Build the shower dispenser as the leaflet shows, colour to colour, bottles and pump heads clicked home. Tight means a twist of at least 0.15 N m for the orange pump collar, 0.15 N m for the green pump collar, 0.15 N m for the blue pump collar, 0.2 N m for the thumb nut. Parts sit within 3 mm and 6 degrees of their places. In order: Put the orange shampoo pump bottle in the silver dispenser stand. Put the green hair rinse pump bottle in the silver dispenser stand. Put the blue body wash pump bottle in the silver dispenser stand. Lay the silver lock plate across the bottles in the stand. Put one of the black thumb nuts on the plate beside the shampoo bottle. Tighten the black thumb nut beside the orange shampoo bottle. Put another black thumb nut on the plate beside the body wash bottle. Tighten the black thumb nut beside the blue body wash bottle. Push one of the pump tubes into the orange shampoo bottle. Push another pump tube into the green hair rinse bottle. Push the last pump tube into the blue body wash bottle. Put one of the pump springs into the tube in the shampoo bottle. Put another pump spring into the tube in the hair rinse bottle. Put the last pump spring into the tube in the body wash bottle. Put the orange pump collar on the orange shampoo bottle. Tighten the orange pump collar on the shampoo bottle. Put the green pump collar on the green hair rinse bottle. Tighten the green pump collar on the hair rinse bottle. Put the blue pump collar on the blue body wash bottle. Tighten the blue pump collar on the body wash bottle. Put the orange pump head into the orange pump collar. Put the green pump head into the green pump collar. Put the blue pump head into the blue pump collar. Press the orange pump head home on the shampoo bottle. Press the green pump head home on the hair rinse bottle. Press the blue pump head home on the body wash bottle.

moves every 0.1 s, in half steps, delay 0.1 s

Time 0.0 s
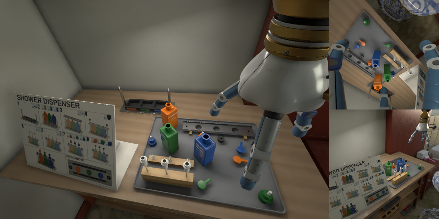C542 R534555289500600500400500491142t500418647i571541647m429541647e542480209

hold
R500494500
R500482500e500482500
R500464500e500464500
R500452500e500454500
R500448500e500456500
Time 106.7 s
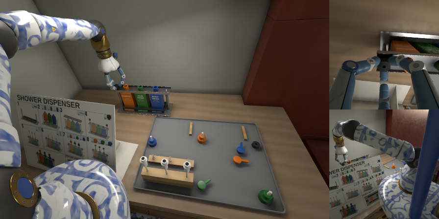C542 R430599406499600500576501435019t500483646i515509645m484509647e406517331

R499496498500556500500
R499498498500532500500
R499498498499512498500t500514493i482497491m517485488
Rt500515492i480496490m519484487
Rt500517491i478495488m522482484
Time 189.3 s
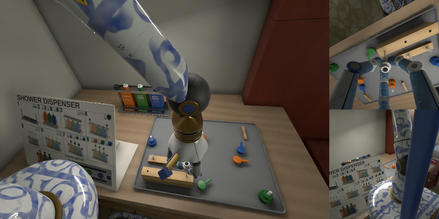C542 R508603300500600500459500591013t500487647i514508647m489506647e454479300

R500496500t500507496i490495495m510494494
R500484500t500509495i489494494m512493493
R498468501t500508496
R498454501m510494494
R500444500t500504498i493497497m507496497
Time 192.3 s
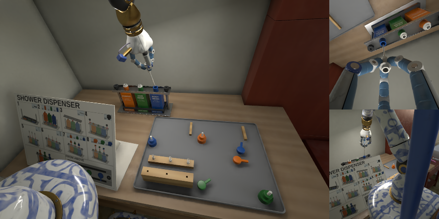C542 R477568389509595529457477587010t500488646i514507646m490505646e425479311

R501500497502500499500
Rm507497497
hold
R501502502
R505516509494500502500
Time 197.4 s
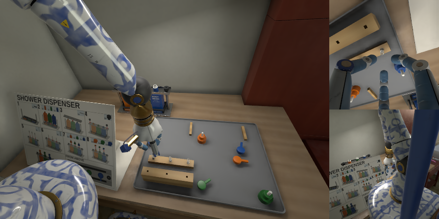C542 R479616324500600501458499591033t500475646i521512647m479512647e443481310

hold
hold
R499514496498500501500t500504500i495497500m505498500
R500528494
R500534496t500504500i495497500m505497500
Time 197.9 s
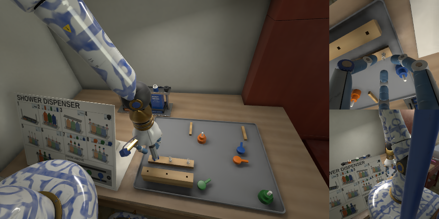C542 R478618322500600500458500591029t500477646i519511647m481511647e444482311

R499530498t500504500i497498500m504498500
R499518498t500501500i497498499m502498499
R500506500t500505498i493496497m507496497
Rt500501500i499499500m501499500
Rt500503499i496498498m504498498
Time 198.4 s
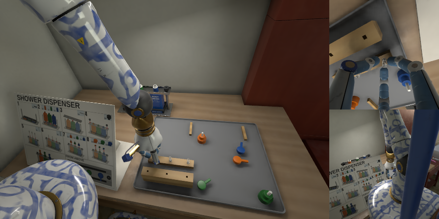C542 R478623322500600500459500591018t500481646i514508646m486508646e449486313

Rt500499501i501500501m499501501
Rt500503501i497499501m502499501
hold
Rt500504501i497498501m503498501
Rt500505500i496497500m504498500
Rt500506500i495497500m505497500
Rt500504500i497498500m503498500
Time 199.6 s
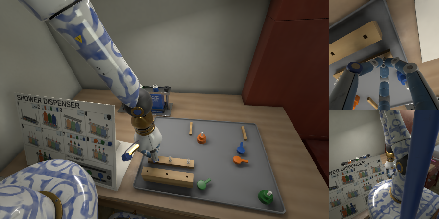C542 R478622322500600500458500591006t500488647i508505647m491505646e448485312

R500474500
R500484500
hold
hold
hold
R506488517
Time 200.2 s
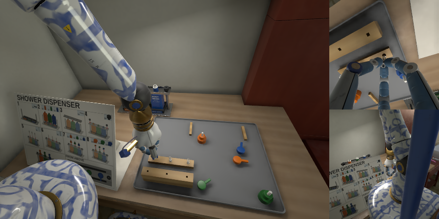C542 R478617322500600500459500591006t500488647i508505647m491505646e444482310

R513478536
R521468569497500499500e463510527
R529460596e460520536
R522454616e461524538
R507452621
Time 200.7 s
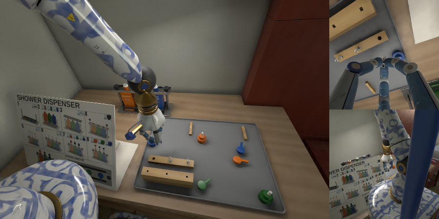C542 R482611335500600499459501591006t500488647i508505647m491505646e438484315

R481452620499500498500
R458452616
R438452608497500499500
R426452600
R416454595e448514515
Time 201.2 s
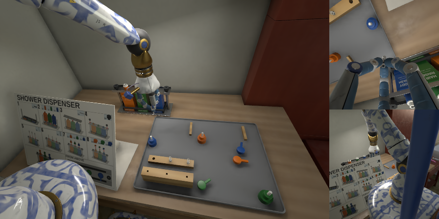C542 R476598365501600497459503591006t500488647i508505647m491505646e427489322

R410454591500500500500e450516514
R409452587e456520514
R411456587498498501500
R418464588
R429478586498500501500
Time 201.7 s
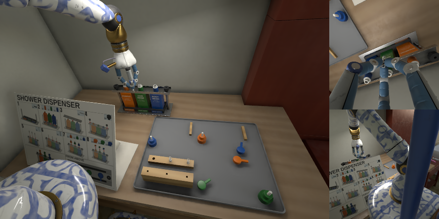C542 R454586389501600495459505591006t500488647i508505647m491505646e415494327

R453498564
R477512541
R492510518
R498504507
hold
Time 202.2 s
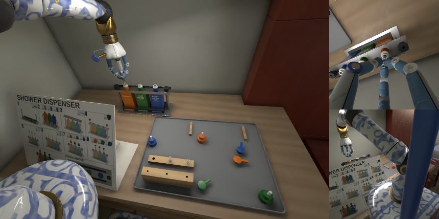C542 R443584403501600494459506591006t500488647i508505647m491505646e414504333

hold
R501506502
R501512502499500498500
R503514501
R500514500
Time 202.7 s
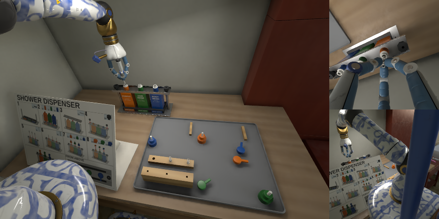C542 R443586404502600494459506591006t500488647i508505647m491505646e414505334

hold
R500502500
hold
hold
R500510500
R500522500
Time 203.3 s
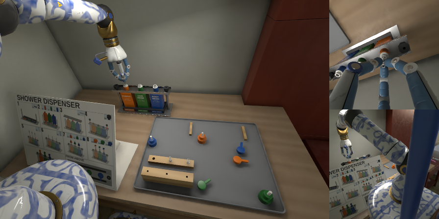C542 R443588404502600494459506591006t500488647i508505647m491505646e414505334

R500526500
R502524499
R499514498
R500506500
Rt500503498i498498499m503499499
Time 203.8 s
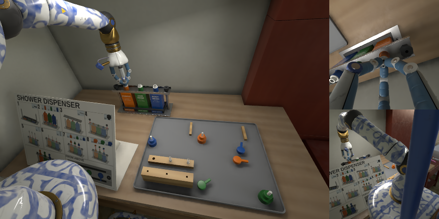C542 R443593404502600494459507591006t500488647i508505646m491505646e414507335

hold
R500500500t500502499i499499500m502499500
Rt500501500i499500500m501499500
R500498500t500499501i500501500m500500499
Rt500499500i501501499m499501499
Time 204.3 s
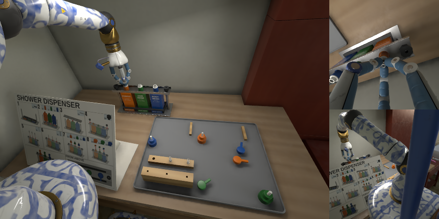C542 R443593404502600494459506591006t500488647i509505647m491506647e414507335

Rt500498500i502501500m498501500
Rt500497500i502501500m497501500
R500496500t500494500i506503500m495503500
R500484500t500490500i510506500m491505500
R503470497i510506500m491505500
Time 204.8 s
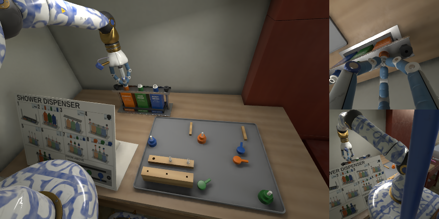C542 R443593404502600494459506591013t500484647i511507647m488507646e414507335

R510470486i507504500
R522480468
R544490441e498456473
R564498419503500501500e506446464
R579510407e518448463
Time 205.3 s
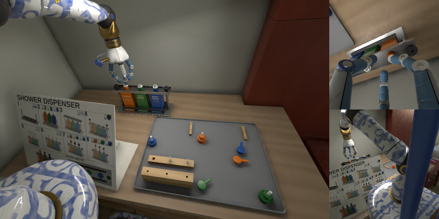C542 R448587397502600494459506591033t500476647i521512646m479512646e414500331

R585524402e529458470
R586536404500500500500e537470478
R586544404503500501500e542478482
R585546402
R583544401502500499500
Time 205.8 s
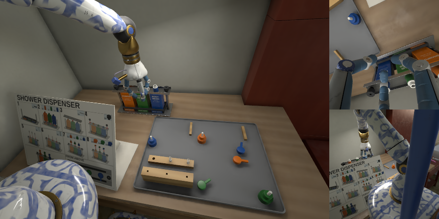C542 R467593375501600497458503591033t500475647i521512646m479512646e422489323

R576544399502500499500
R570544395
R561546388502500499500
R551546385503500501500e562494477
R540544383
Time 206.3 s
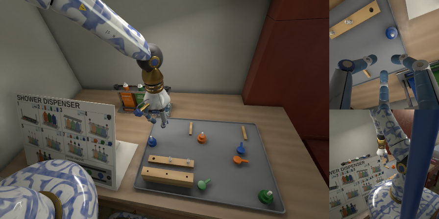C542 R488607345500600500458500591033t500475647i521512646m479512646e438486318

R527542390
R517530413
R510520441500500500500
R504510471
hold
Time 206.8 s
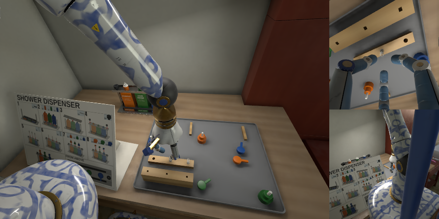C542 R495616321500600501458499591033t500475647i521512646m479512646e452485311

hold
hold
R500514500t500506499i496498500m504498500
R497528499500502500500
R497534499t500506500i496498500m504498500
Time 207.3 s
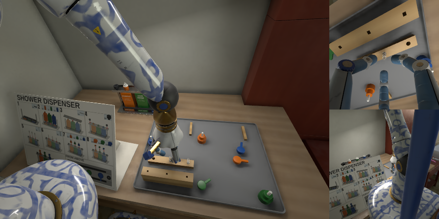C542 R495618320500600501458499591032t500477647i521512646m479512646e453486311

R498530501t500503500i496497500m504498500
R500518500t500502499i497498499m503498499
R500506500t500501500i499499500m501499500
Rt500502499i498499499m502499499
hold
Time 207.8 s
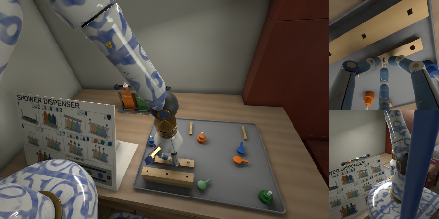C542 R494624320500600501459499591019t500483646i515509646m484509646e457489312

Rt500502500i497498500m503498500
Rt500503501
Ri497498501m503499501
Rt500504501i497498501m503498501
Rt500505500i496498500m504498500
Rt500505500i495497500m505497500
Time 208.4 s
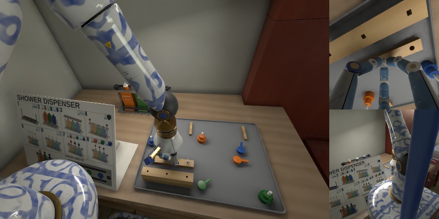C542 R494624320500600501459499591011t500487647i512507647m488507647e457489312

Rt500506500i495497500m505497500
Rt500503498i497498498m503498498
R500498500i497498497m503498497
R500488500
R500476500
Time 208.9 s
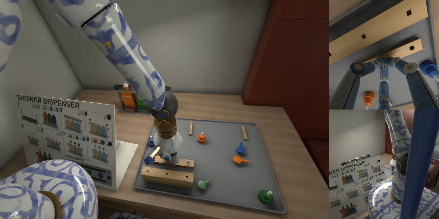C542 R494624320500600501459499591006t500490647i510506647m490506647e457489312

R500472500e474486499
R500474500e477488500
R500484500e487492499
Re496496500
R500500500
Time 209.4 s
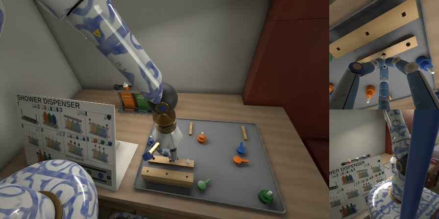C542 R494618319500600501459499591006t500490646i510506647m490505646e452486311

hold
R501498502
R501492515
R502482533
R501470561
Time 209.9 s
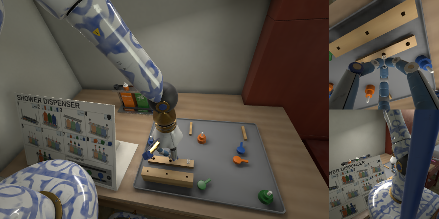C542 R494617321500600501459499591006t500490646i510506647m490505646e452486312

R500462587502500499500
R492458605
R480454612503500501500
R467452612504500500500
R457452608
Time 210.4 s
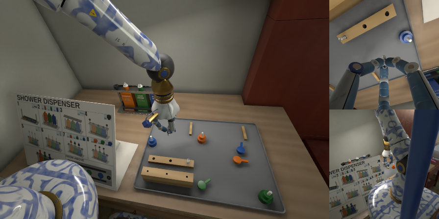C542 R493607343500600502459498591006t500490646i510506647m490505646e442487317

R447452603504500500500e451504516
R441452601
R436454598504498500500
R436454596504498500500
R436454596505500502500
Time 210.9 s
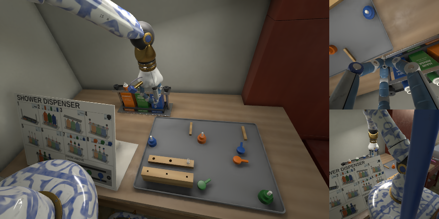C542 R481596368500600504459497591006t500490646i510506647m490505646e429488321

R436456596
R442466592504500500500
R452476582
R468492559e488530524
R481504535m503499499
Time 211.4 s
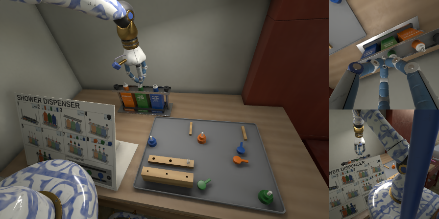C542 R465585393499600507459494591006t500490646i510506647m490505646e423493327

R493506515
hold
hold
hold
R499502498504500499500
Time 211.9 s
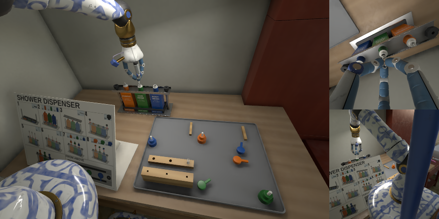C542 R462585399499600507459493591006t500490646i510506647m490506647e422497329

R500506496506500498500
R500508496
R499510498
hold
R500502500
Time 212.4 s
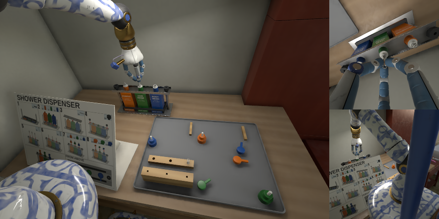C542 R462587399500600510458491591006t500490646i510506647m490506647e421496328

hold
hold
R500512500
R500522500
R500528500
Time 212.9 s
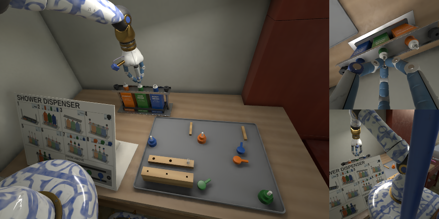C542 R462589399500600510458491591006t500490646i510506647m490506647e421496329

R500524500
R500516500
hold
hold
hold
R500498500t500501500i499499499m502499499
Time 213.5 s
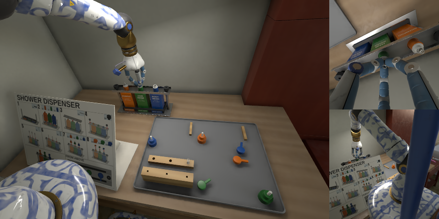C542 R462593399500600510458491591006t500490646i510506647m490506647e422498330

Rt500501500i499500500m501500500
Rt500499500i501500500m499501500
R500498500t500498500i501501500m498501500
Rt500497500i502501500m498501500
R500496500t500497500i503502500m497501500
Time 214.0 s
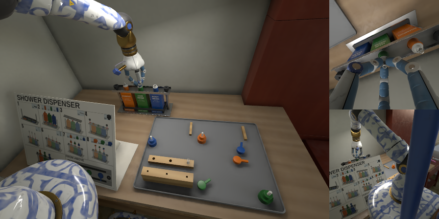C542 R461593399500600510458491591008t500489647i511506647m489507647e422498330

R500484500t500491500i507504500m493504500
R501472497t500489500i509505500m491505500
R508474486t500491500
R517484470
R535498444
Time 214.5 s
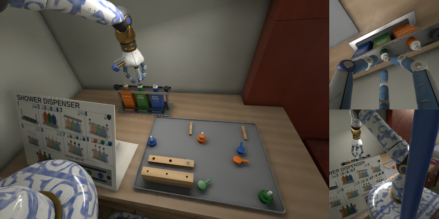C542 R463588397500599510458491590030t500477647i520511647m480511647e422495328

R549508420498500501500t500499500
R560522403496500500500e521472475
R564534395494500500500e527480479
R564540395e534484481
R565540395496500500500
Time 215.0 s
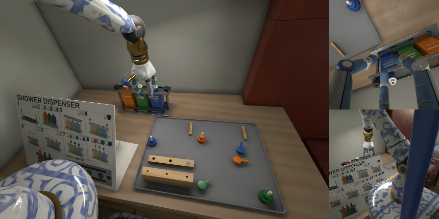C542 R476594374500600508458493591033t500476647i521512647m479512647e427488322

R565542393494500500500
R564542395
R564542395496500500500
R563540393496500500500
R561542394494500500500e556510490
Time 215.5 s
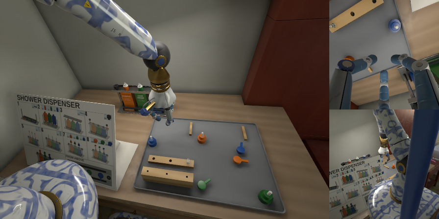C542 R493605347500600505458495591033t500476647i521512647m479512647e440486317

R564542395e558516489
R561540400496500500500e563516485
R555536407e561516481
R542528429497500499500e548514484
R529518453
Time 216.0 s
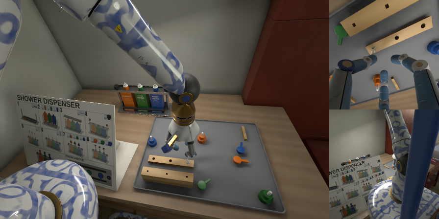C542 R508615321499600502458498591033t500476647i521512647m479512647e456489312

R514508475497502499500
hold
hold
hold
R498512501t500504500i497498500m503498500
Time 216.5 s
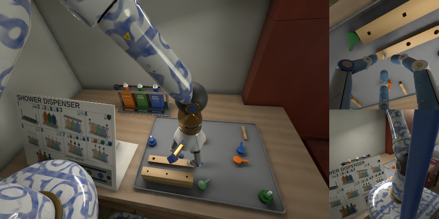C542 R511617316500600501459499591033t500476647i521512647m479512647e461491311

R498526501t500506500i495497500m505497500
R498532501m505497500
R498528501t500502499i497498499m503498499
R498516501500498500500t500503499i496498498m504498498
Ri498499499m503499499
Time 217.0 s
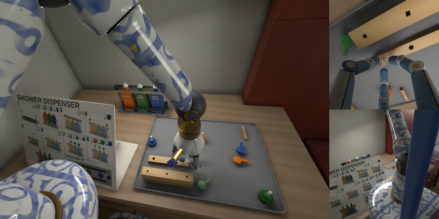C542 R510623317500600501459499591021t500481646i516509646m484509647e463494312

Ri498499499m503499499
hold
Rt500501501i500500501m500500501
Rt500503501i498499501m502498501
Rt500504500
Rt500505500i496498500m504498500
Rt500505500i496498500m504498500
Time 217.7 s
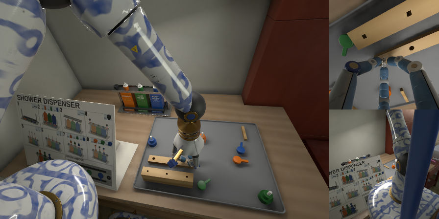C542 R510623317500600501458499591013t500486647i513508646m488507647e464494312

Rt500505500i496498500m504498500
Rt500505500i496498500m504497500
Rt500502498i497498498m503498498
hold
R500490500
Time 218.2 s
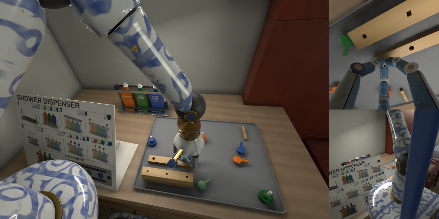C542 R510623317500600501458499591006t500491648i510506647m491505648e464494312

R500476500t500502499
R500470500
R498474501
R498484501
hold
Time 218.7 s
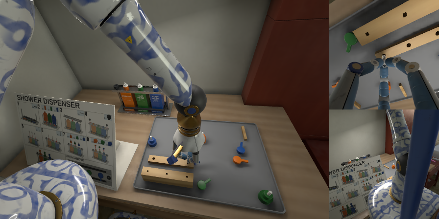C542 R510618317500600501458499591006t500490646i510506646m491505646e461491311

hold
hold
R495490515
R486480537
R474466569
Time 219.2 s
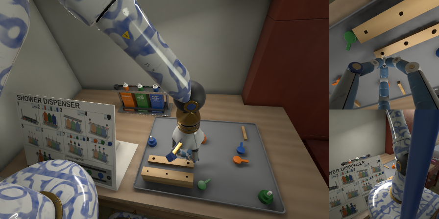C542 R510616319500600501458499591006t500490646i510506646m491505646e460490311

R465456594
R457450610503500501500e436494530
R456448617
R455446621
R457446620503500501500
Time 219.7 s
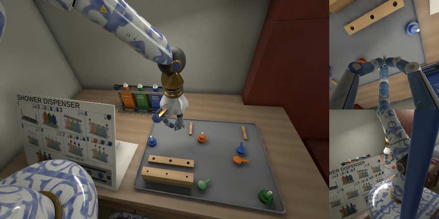C542 R500604345499600501458498591006t500490646i510506646m491505646e446488318

R457446619503500503500
R456446617
R455448619503500501500
R455450619503500501500e477532530
R456458612e485540533
